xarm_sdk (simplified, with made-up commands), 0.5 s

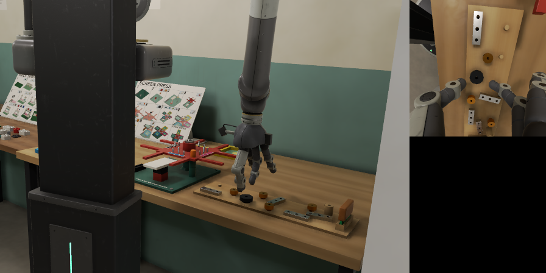R 283 -292 874, 0 0 -100, 97 -23 0, 49, tips 0 -37 176, 30 118 163, 0 35 178, -30 123 159. Base. Camera -848 -532 1267, 92 31 -22, 33 -94 5
arm.set_servo_cartesian([282.8, -291.9, 874.4, 179.9, -0.1, 76.8])
arm.set_gripper_position(276)
arm.move_thumb(0.0, -37.5, 176.0)
arm.move_index(30.3, 117.6, 163.1)
arm.move_middle(0.0, 35.2, 178.3)
arm.move_ring(-30.3, 123.0, 158.5)
base.move(0.0, 0.0, 0.0)

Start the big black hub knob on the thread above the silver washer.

arm.set_servo_cartesian([281.2, -293.8, 866.6, 179.9, 0.2, 77.7])
arm.set_gripper_position(275)
arm.move_thumb(0.0, -37.6, 176.2)
arm.move_index(30.3, 121.5, 159.7)
arm.move_middle(0.0, 35.2, 178.2)
arm.move_ring(-30.3, 125.7, 155.9)
